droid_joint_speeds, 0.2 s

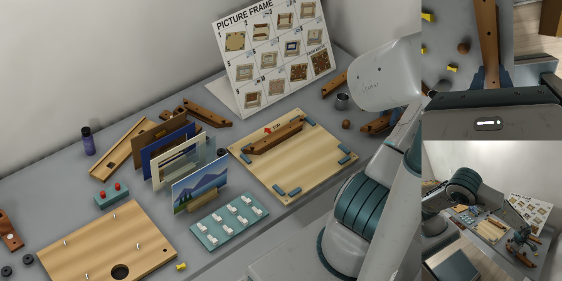R joints 78 57 30 90 -38 44 -118, 366 -480 41, 0 0 -100, -100 5 0, 28. Torso joints 515. Base. Camera -302 643 1224, 55 -40 -73, -58 -81 0

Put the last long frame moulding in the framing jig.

[-0.10, -0.45, -0.11, 0.33, 0.35, -0.01, 0.85, 1.00, -0.001, 0.000, 0.000, 0.00]
